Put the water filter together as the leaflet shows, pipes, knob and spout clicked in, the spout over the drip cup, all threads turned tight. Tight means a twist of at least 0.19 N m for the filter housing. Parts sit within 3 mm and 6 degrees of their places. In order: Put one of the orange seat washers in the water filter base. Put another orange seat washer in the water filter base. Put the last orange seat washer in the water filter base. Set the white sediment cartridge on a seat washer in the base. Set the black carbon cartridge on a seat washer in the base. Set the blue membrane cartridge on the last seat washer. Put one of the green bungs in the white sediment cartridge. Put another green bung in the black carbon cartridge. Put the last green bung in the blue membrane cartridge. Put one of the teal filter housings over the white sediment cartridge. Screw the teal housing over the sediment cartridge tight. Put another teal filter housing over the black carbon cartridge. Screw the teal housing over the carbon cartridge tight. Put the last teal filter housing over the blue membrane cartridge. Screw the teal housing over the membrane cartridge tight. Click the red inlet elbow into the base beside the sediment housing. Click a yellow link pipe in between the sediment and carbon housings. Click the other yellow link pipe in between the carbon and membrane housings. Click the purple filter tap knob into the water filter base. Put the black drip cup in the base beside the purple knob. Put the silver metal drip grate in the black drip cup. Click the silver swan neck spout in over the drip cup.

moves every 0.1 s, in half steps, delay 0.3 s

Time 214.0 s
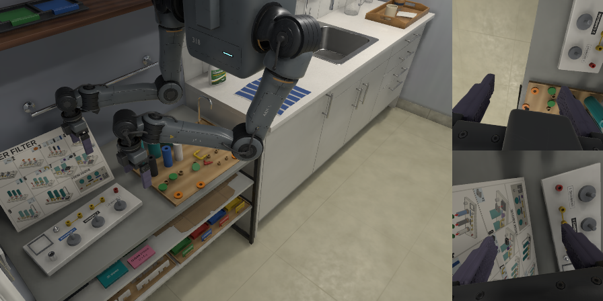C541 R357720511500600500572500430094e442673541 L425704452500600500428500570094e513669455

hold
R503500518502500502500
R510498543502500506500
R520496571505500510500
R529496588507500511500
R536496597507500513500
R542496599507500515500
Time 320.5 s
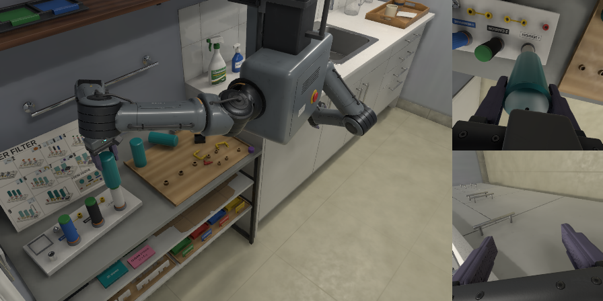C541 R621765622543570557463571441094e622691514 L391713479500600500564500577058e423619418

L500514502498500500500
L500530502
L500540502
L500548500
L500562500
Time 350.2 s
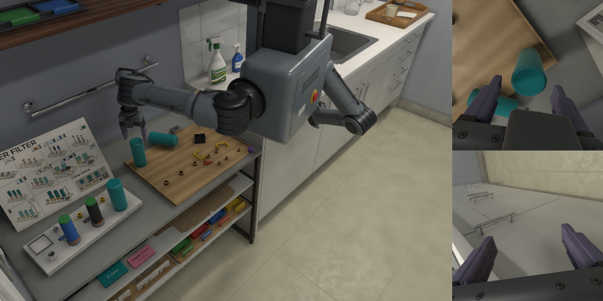C541 R621765622543570557463571441094e622691514 L398740550500600500400500508074e426642488

L498520502
L498538502
L500550502
L500548502
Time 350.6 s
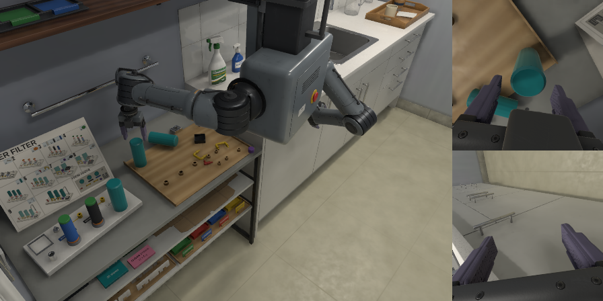C541 R621765622543570557463571441094e622691514 L398740550500600500400500508074e425642487

L500538500
L500526498
L498514500
hold
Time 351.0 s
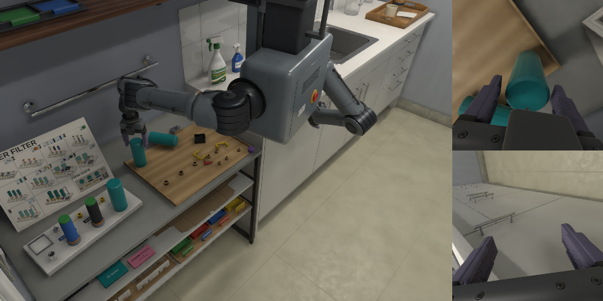C541 R621765622543570557463571441094e622691514 L398751550500600500400500508074e428648491

hold
L502500500500500500495
hold
hold
hold
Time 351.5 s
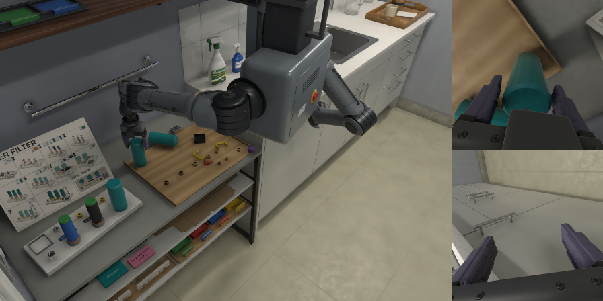C541 R621765622543570557463571441094e622691514 L398753550500600500400500508074e429651491

hold
L500500500500500500495
hold
L500500500500500500495
hold
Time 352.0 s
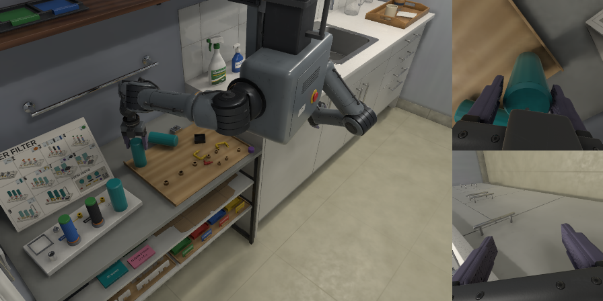C541 R621765622543570557463571441094e622691514 L398753550500600500400500508069e429651491

L500500500500500500495
hold
L500500500500500500495
hold
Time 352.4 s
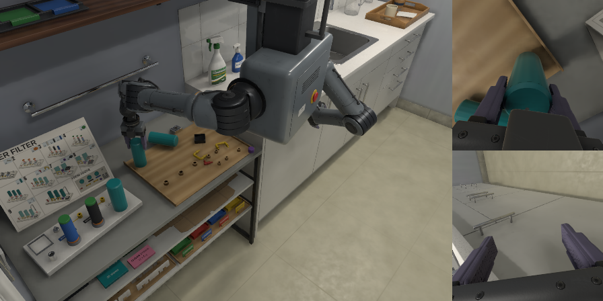C541 R621765622543570557463571441094e622691514 L398753550500600500400500508059e429651491

hold
L500470500500494500500
L500438498500490500500
L493412491500484500500
L495400482500478500500
L491396469500472500500
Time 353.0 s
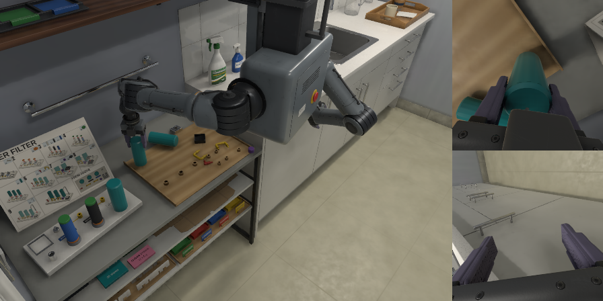C541 R621765622543570557463571441094e622691514 L398749550500600500400500505058e428649491

L488402455500468500500e477428442
L485416437500466498500e481422433
L482430423500464498500e484434425
L477448410500462498500e487446417
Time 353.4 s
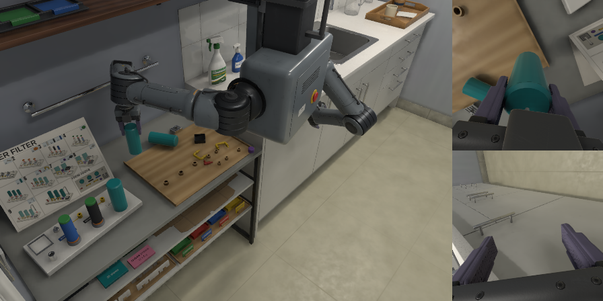C541 R621765622543570557463571441094e622691514 L396728545499600500401499487058e422637481

L476464404498462500500e491462410
L476476398500462500500
L473488396500462498500
L471492394500462498500
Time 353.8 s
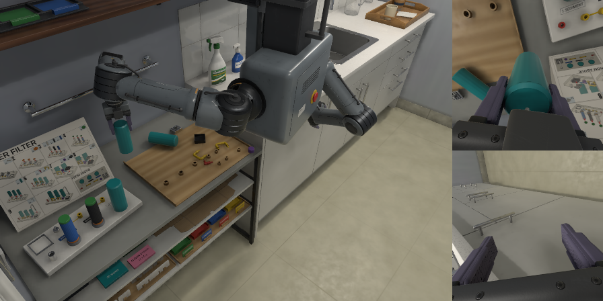C541 R621765622543570557463571440094e622691514 L392715530500600501407500463058e418622464

L473496394498464500500
L473498392498464500500
L473498392500464500500
L473496392500464500500e519502418
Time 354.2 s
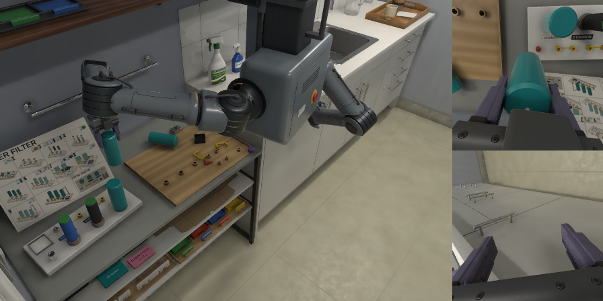C541 R621765622543570557463571440094e622691514 L386711507500600501422501438058e417621443

L473496392500464500500
L471496396500464500500
L474500400498466500500
L482512423498474500500
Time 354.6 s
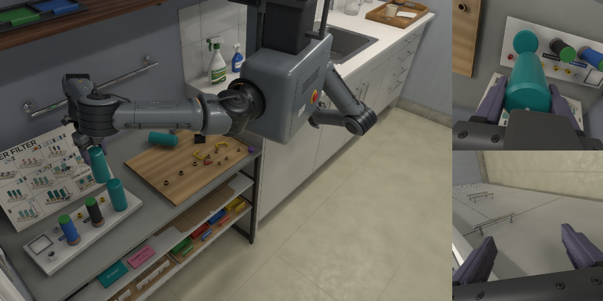C541 R621765622543570557463571440094e622691514 L380710480500600500445500417058e420622424

L488522453500484500500
L494516478500492500500
L498506494
hold
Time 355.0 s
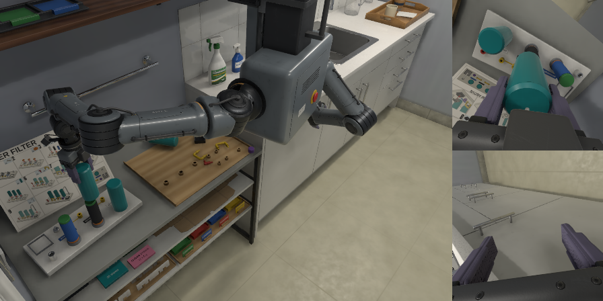C541 R621765622543570557463571440094e622691514 L375712461500600500465500406058e424625412

hold
L498508502
L496520502
L496532500
L498544500
